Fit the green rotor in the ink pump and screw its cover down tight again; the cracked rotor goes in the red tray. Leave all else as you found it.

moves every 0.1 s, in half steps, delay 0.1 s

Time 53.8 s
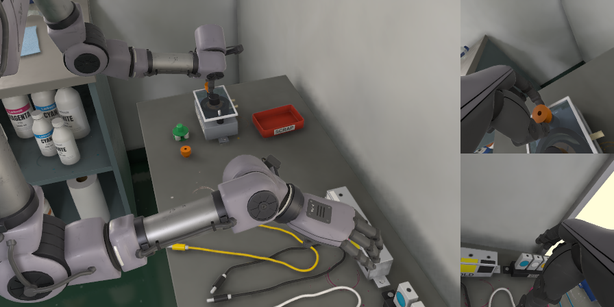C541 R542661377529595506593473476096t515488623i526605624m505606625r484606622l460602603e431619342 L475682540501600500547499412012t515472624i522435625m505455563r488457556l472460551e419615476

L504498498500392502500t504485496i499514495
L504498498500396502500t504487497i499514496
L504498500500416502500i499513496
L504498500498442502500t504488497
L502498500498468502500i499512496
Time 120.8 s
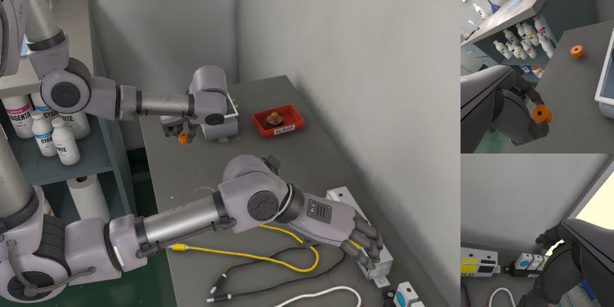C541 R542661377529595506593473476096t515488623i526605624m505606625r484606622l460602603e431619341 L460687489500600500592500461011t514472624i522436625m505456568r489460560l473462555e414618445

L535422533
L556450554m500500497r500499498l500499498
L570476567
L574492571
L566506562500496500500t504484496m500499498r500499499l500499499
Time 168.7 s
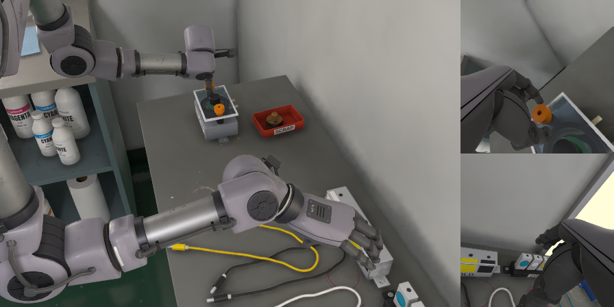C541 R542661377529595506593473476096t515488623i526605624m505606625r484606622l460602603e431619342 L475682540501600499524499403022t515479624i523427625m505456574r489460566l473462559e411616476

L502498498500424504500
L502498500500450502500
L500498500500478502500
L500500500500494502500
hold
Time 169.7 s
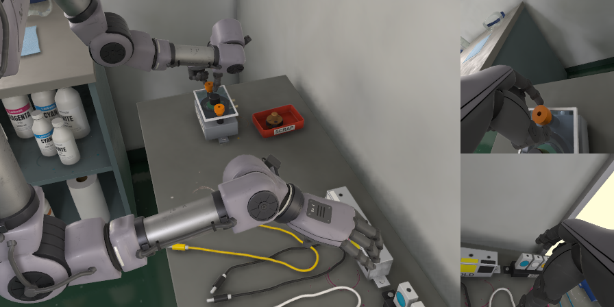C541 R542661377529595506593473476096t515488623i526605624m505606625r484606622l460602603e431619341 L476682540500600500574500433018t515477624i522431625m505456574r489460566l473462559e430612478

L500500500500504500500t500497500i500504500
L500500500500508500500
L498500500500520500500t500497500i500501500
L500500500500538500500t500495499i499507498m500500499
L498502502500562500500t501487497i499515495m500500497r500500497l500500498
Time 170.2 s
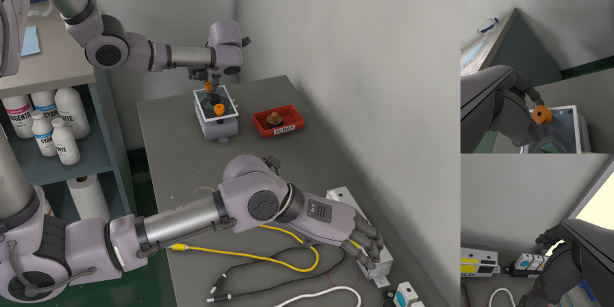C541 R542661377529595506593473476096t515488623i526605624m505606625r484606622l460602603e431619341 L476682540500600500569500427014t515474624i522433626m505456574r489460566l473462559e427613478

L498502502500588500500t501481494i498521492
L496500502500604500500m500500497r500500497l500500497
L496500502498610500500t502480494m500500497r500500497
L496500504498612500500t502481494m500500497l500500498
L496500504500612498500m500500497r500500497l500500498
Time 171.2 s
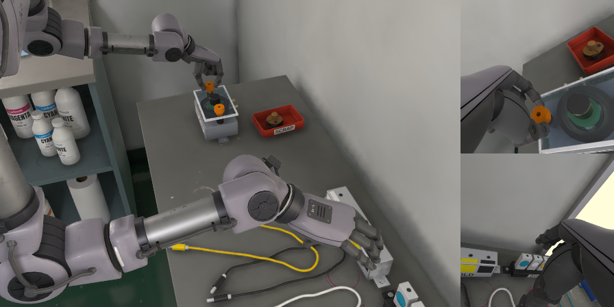C541 R542661377529595506593473476096t515488623i526605624m505606625r484606622l460602603e431619341 L476682541499600500411499454011t515472624i522436625m505456565r488459558l473461553e388610489

L500500506498588500500
L500500506498592500500
L500500506498596500500r500499499l500499499
L502500506498602500500
L504498506498604500500
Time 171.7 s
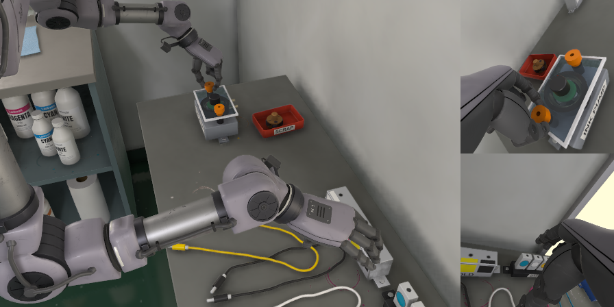C541 R542661377529595506593473476096t515488623i526605624m505606625r484606622l460602603e431619341 L476682541499600501407499536011t515472623i522435625m505455563r488457556l472460551e395602505

L504498504498604500500
L504498504498596500500
L504498502498568502500
L504498502500546502500
L504498500502534502500e602444504
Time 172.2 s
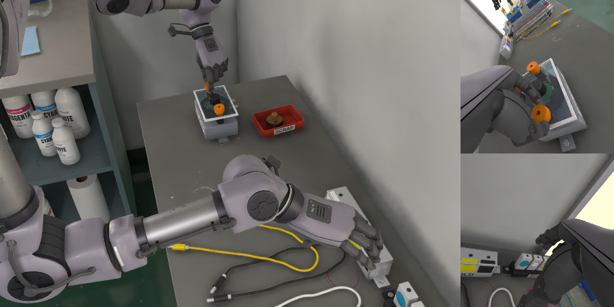C541 R542661377529595506593473476096t515488623i526605624m505606625r484606622l460602603e431619342 L476682541500600500459500591011t515471623i522434625m505455563r488457555l472460551e427595509

L504496498500524500500e586446505
hold
hold
hold
Lt502484496i499519494e498502498
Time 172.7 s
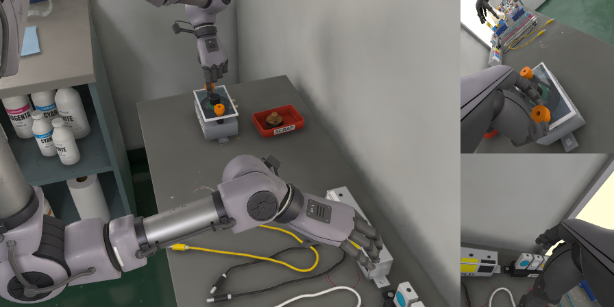C541 R542661377529595506593473476096t515488623i526605624m505606625r484606622l460602603e431619342 L476682541500600500472500596011t515471623i522435625m505455563r488457555l472460551e442587509

L506498500500498500500t500493499i499509498e488508498
L506498502500494500500t500499500i500499500e478516497
L504500502500488500500t500500499e462526497
L504500502502472500500t500500499
L502500502502454500500t500501500i500501500
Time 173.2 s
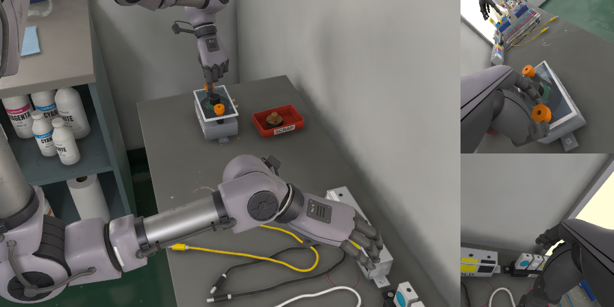C541 R542661377529595506593473476096t515488623i526605624m505606625r484606622l460602603e431619341 L477682541500600500468500595014t515472624i522432625m505455563r488457555l472460551e437590509

L496500502500428500500t500502500i500499500
L498500504500404498500t500504500i500497500
L496500502500392498500t500503500i500497499
L496500500500390498500
L498498498500394498500t500501500m500500501r500501501l500500501
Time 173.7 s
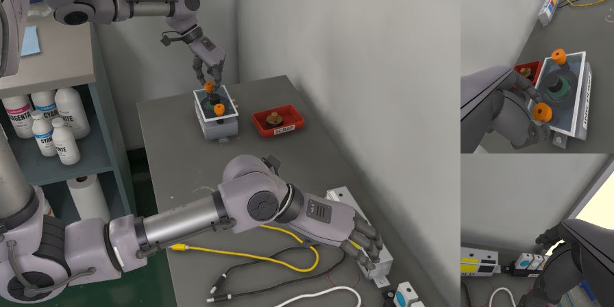C541 R542661377529596506593473476096t515488623i526605624m505606625r484606622l460602603e431619341 L476682542498600501415498553019t515476623i523430625m505455563r488457555l472460551e404601507

L498498498500404496500t500502501i500500501m500501505r500501505l500501504
L500500500500408496500t500503501i500500501m500501506r500501505l500501504
L498500498502410496500i500500501m500500506r500501505l500501505
L500500498502412498500m500500506r500501505l500501504
L500500498502408500500i500499500m500501505r500501505l500501504
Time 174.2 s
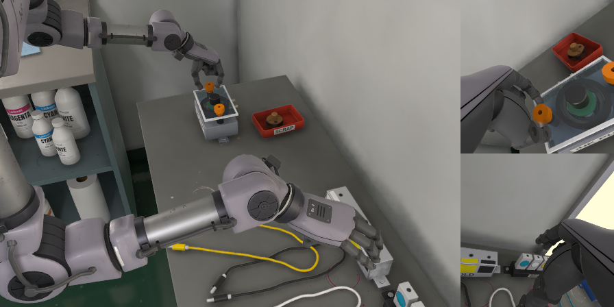C541 R542661377529595506593473476096t515488623i526605624m505606625r484606622l460602603e431619341 L475682541499600499408499460022t515479624i523428626m505456569r488459561l473461556e387607495

L500500500502400500500r500501504
L500502498504394500500m500500502l500501501
L500502498504392500500
L500500498502390500500
L500500498502388502500
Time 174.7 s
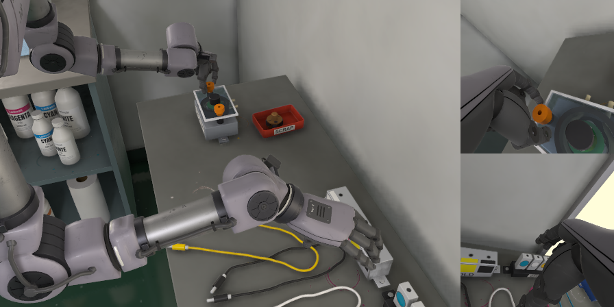C541 R542661377529595506593473476096t515488623i526605624m505606625r484606622l460602603e431619342 L475682541500600499467499406022t515479624i523428626m505456574r489460566l473462559e397615479

L502500498502390502500
L504498496502388502500
L504498498502406502500
L502498498500430502500
L498498500500458502500
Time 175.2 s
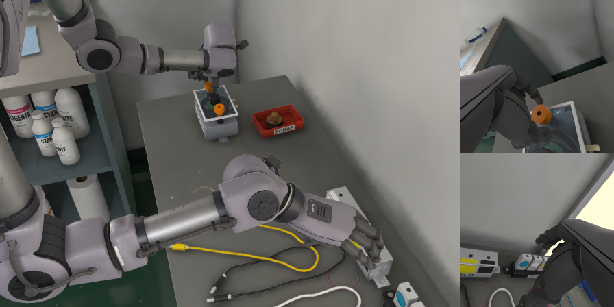C541 R542661377529595506593473476096t515488623i526605624m505606625r484606622l460602603e431619342 L476682540501600500563500423022t515479624i523428626m505456574r489460566l473463559e422614477

L500498500500484502500
hold
hold
Lt501499500i500501500
Lt500495500i499505500
L500502500500502500500t500495500
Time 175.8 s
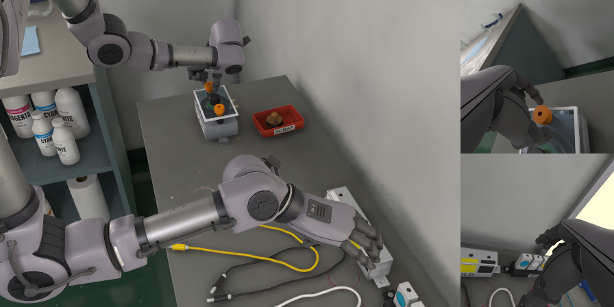C541 R542661377529595506593473476096t515488623i526605624m505606625r484606622l460602603e431619341 L475682540500600500572500431022t515479624i523428626m505456574r489460566l473463559e428612478

Lt500495500i500506500
L500500500500506500500t501500500i500502500
L500498500500512500500t501494499i500507498m500500499r500500499
L500500500500530500500t501486496i499515495m500500497r500500497l500500498
L500500502500548500500t501485496
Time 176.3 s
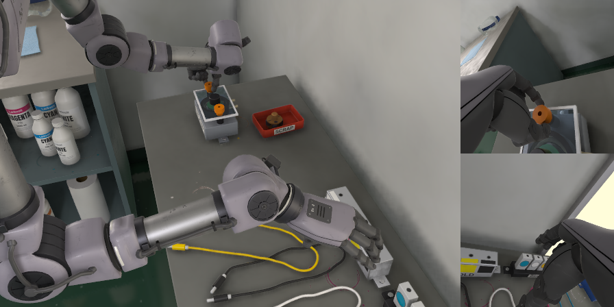C541 R542661377529595506593473476096t515488623i526605624m505606625r484606622l460602603e431619341 L475682540500600500569500428014t515474624i522433626m505456574r489460566l473463559e427613478

L498500502500576500500m500500497r500500497l500500497
L498500504500596500500t502485496i499516495m500500497r500500497
L498500504500606500500t502483495i499518494m500500497l500500498
L498500504500610500500t502481494i498519493m500500497r500500497l500500498
L498500504498610498500t502480494i498520493m500500497l500500498
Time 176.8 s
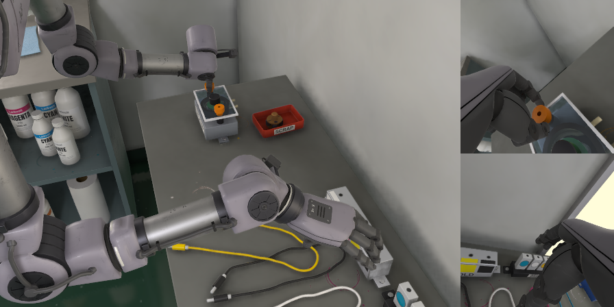C541 R542661377529595506593473476096t515488623i526605624m505606625r484606622l460602603e431619341 L476682541499600500504500400012t515472624i522435625m505456569r489460561l473463556e407616476

L498500504498610498500m500500497r500499497l500499498
L500500504500606498500t503480494m500500497l500499498
L500500504500602498500t503482495i499518494m500500497r500499498l500499498
L500500504498596500500t503483495i499516494m500499498r500499499
L500500504498590500500t503484496i499515495m500499498r500499499l500499499
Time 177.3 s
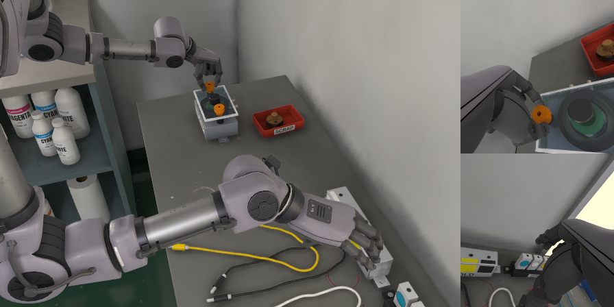C541 R542661377529595506593473476096t515488623i526605624m505606625r484606622l460602603e431619341 L476682541499600501420500441012t514472624i522436625m505456564r488459557l473462552e388611488

L500500504498588500500t502485496i499514495r500499499
L500502502498588500500r500499499l500499499
L502502502498592500500t501486496l500499499
L502500502498598502500t501484496i498516495
L502500502498604502500t501482495i498519494
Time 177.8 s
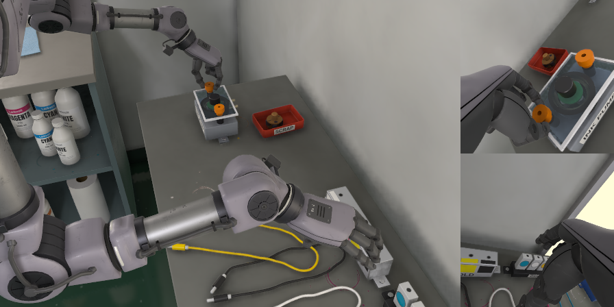C541 R542661377529595506593473476096t515488623i526605624m505606625r484606622l460602603e431619341 L476682541499600501401499510012t516472624i522435625m505455562r488458556l472460551e393602504

L502500502498606500500t501481494i498520493
L502500500498602500500t501483494i498519493
L502498498498582502500t501484495i498518494
L502498498498548502500
L502498500498530502500
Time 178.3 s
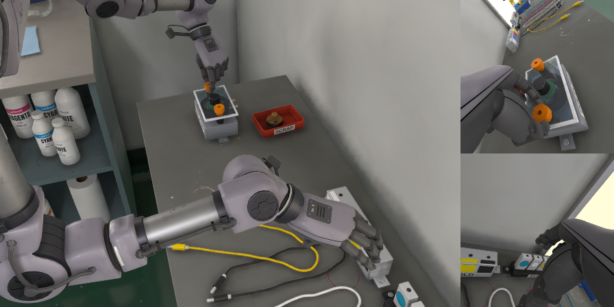C541 R542661377529595506593473476096t515488623i526605624m505606625r484606622l460602603e431619342 L477682541500600501452499588011t515471624i522434625m505455562r488457556l472460551e424597508

L502500502500524502500e594446505
L500498498500522502500e600432508
L500496494500514502500
Li499519493
Lt502484496i498518494
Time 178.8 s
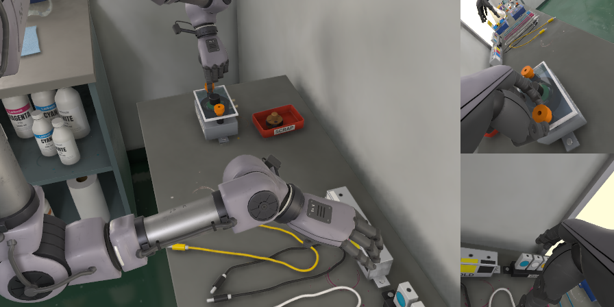C541 R542661377529595506593473476096t515488623i526605624m505606625r484606622l460602603e431619342 L477682541500600500472500596012t515472624i522435625m505455562r488457556l472460551e444585509

Lt503489497i499512496
Lt502492498i499507498
L502500502t500497500i500501500e480514497
L502500502500498500500t499499500i500499500e468528495
L500500502500494500500t499500500e464526497
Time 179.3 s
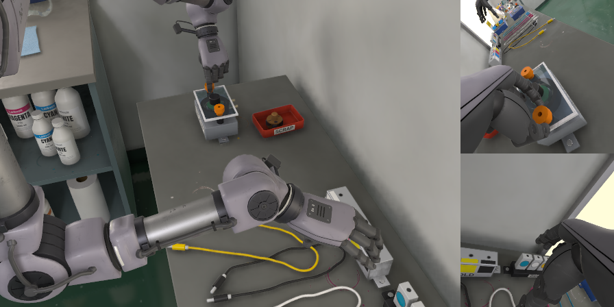C541 R542661377529595506593473476096t515488623i526605624m505606625r484606622l460602603e431619341 L477682541500600500472500596014t515474624i522435625m505455562r488457556l472460551e443586509

L500500504500486500500i500500499e454530496
L500502504500472500500t500501500i500499500
L500502502500458500500t500504500i500497500
L498500504502430498500t500505500i500496500m500501504r500501504l500501503
L496500504502406498500t501504500i501496500m500501506r500502506l500501504
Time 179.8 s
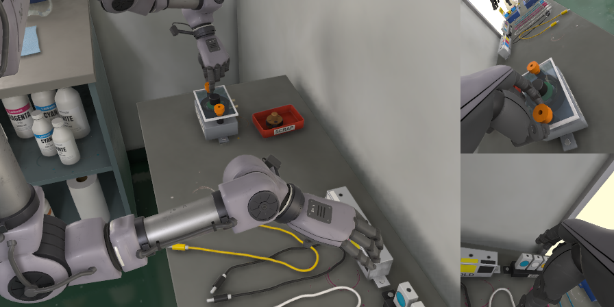C541 R542661377529595506593473476096t515488623i526605624m505606625r484606622l460602603e431619341 L477682541499600500454499589017t514475624i522432625m505455562r488457556l472460551e427595508

L492502500500394498500m500500507r500503507l500501505
L496500498500392498500i500499500m500500506r500501505l500501505
L498500498500398498500m500500505r500500504l500501504
L498500500500404496500m500501504l500501503
L498500500502408496500r500500502
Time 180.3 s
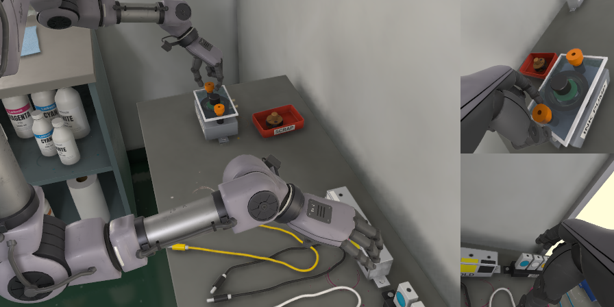C541 R542661377529596506593473476096t515488623i526605624m505606625r484606622l460602603e431619341 L476682541497600500402498518022t515479624i523428625m505456572r489460564l473462558e393602504

L498500500502408498500m500500501
L500500500504408498500
L500500500504406498500
L500502498502402500500
L500502498502398500500
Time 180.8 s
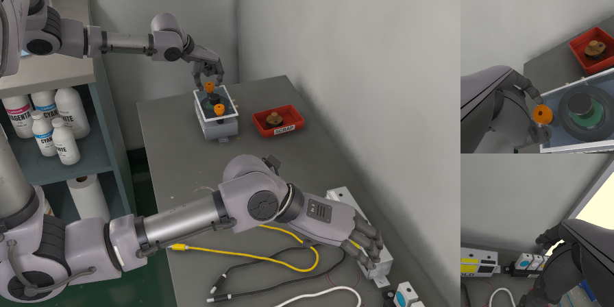C541 R542661377529595506593473476096t515488623i526605624m505606625r484606622l460602603e431619342 L475682541500600499421499438022t515479624i523428625m505457574r489460566l473462559e388611488

L500500498504392502500
L500500498504390502500
L502500498502390502500
L502500498502390502500
L502500498502394502500
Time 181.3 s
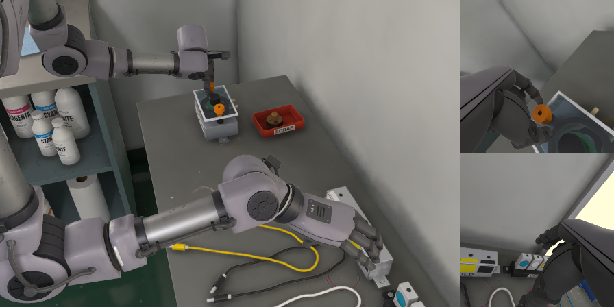C541 R542661377529595506593473476096t515488623i526605624m505606625r484606622l460602603e431619342 L475682540501600499507499400022t515479624i523428625m505457574r489460566l473462559e406616476

L502500498502410504500
L502498498500434504500
L500498498500462502500
L500500498500486502500
hold
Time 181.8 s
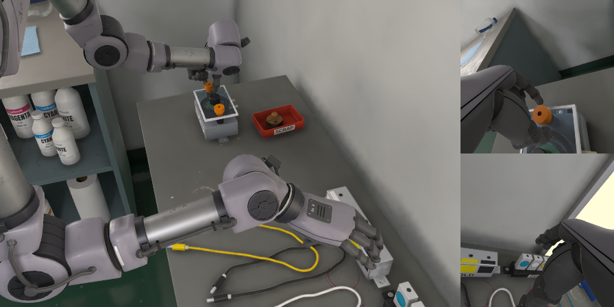C541 R542661377529595506593473476096t515488623i526605624m505606625r484606622l460602603e431619342 L476682540501600500569500428022t515479624i523428625m505457574r489460566l473462559e427612478

hold
Lt500499500i500501500
Lt500495500i499504500
L500500500500502500500
Lt500495500i499504500
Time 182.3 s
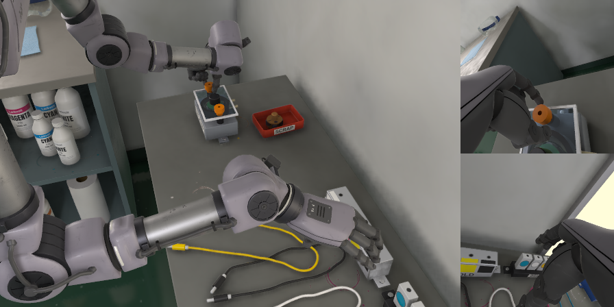C541 R542661377529595506593473476096t515488623i526605624m505606625r484606622l460602603e431619341 L476682540500600500570500429018t515476624i523430625m505457574r489460566l473462559e428612478

L500500500500506500500t500496500i499504500
L500500502500512500500
L498500502500528500500t501490497i499510497m500500498r500500498l500500499
L498500502500548500500t502482494i499517494m500500497r500500497l500500497
L498502502500574500500t502480493i499518493m500500497
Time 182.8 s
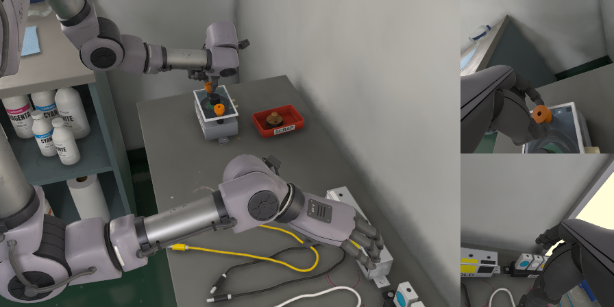C541 R542661377529595506593473476096t515488623i526605624m505606625r484606622l460602603e431619341 L476682540500600500561500421012t515473624i522434625m505456573r489460566l473462559e424613477

L498500504500596500500t502480494i499519494m500500497r500500497
L498500504500608500500m500500497r500500497l500500498
L498500504500610500500t503480494m500500497l500500498
L498500504498610498500t503481494m500500497r500500497l500500498
L498500504498608498500t503483495i499515494m500500497l500499498
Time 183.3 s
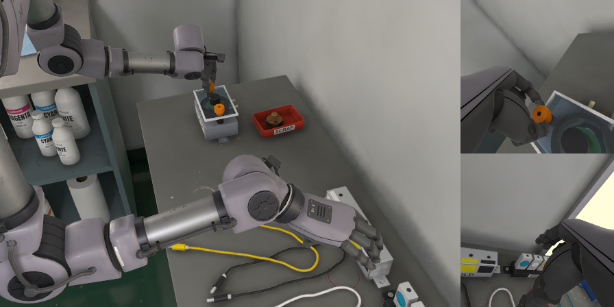C541 R542661377529595506593473476096t515488623i526605624m505606625r484606622l460602603e431619341 L476682541499600500472500404011t514472624i522435625m505456568r489460561l473462555e401616477

L500500504498604498500t503485496i499513495m500500497r500499497l500499498
L500500504500600498500t502487496i499512496m500500497l500499498
L500500504500598498500t502484496i499514496m500499498r500499498
L500500504498592500500t502480494i498518494m500499498r500499499l500499499
L502500504498590502500r500499499l500499499
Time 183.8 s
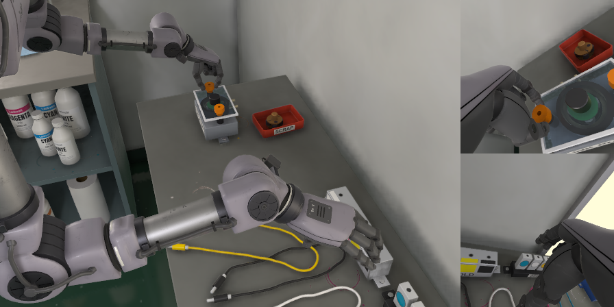C541 R542661377529595506593473476096t515488623i526605624m505606625r484606622l460602603e431619341 L476682541499600501406500465011t515471624i522435625m505456564r488459557l473461552e387609492

L502500502498590500500r500499499
L502500502498592500500t502482495r500499499
L502500502498598500500
L504500502498604500500t503483495i499517494
L504500502498606500500t503484496i499516495
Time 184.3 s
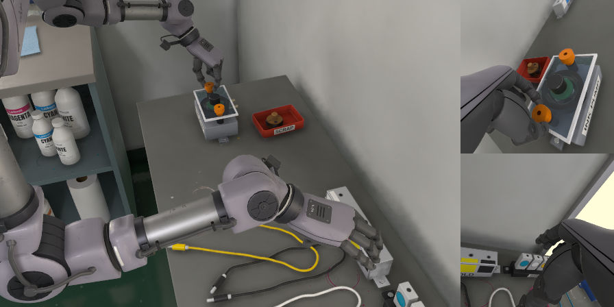C541 R542661377529595506593473476096t515488623i526605624m505606625r484606622l460602603e431619341 L476682541499600501412499548011t515471624i522435625m505455563r488457556l472460551e398601506

L504500502498600502500t502485496i499515495
L502498500498578502500t501486496
L502498498498556502500t500487496
L500498496500542502500e614438504
L500496494500526502500e578452503
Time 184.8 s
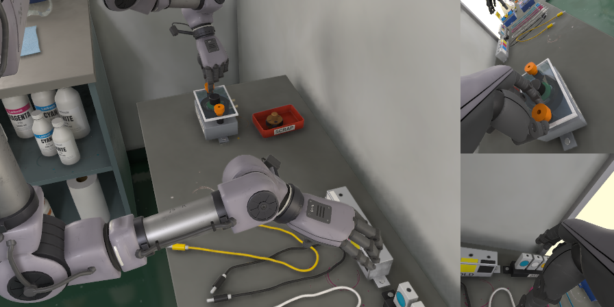C541 R542661377529595506593473476096t515488623i526605624m505606625r484606622l460602603e431619342 L477682541500600500465500594011t515470624i522434625m505455563r488457556l472460551e432593509

Lt501485495i498518494
hold
L502498498
Lt503487497i499512497
Lt501495499i500504499e490510500
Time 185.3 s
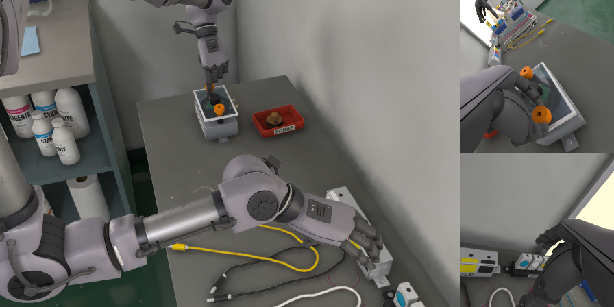C541 R542661377529595506593473476096t515488623i526605624m505606625r484606622l460602603e431619342 L477682541500600500472500596011t513472624i522436625m505455563r488457556l472460551e442587509

L502498500500498500500t500499500i500499500e478518497
L502500502500494500500t500500499i500499500e482512499
L502500504500490500500i500499500
L502502504500476500500t500501500i500499500
L498502504500464500500t500503500i500497499
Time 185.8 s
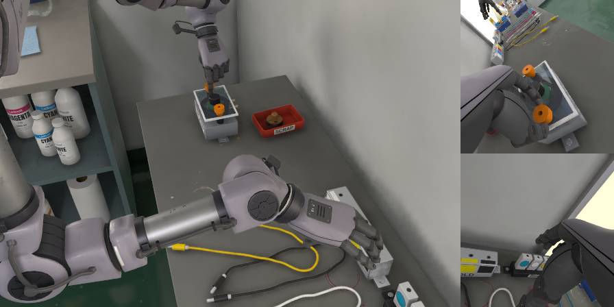C541 R542661377529595506593473476096t515488623i526605624m505606625r484606622l460602603e431619341 L477682541499600500467500594014t513473623i522433626m505455563r488457556l472460551e438590509

L496502504502440500500t500506501i500495500m500501503r500501503l500501502
L498500504502414498500t501505500i500494500m500501507r500501505l500501504
L494500500500398498500m500501509r500501505l500501504
L494500498500394498500t501501500i500499500r500501506l500501505
L498500498500398496500i500501500m500500504r500501505l500501504
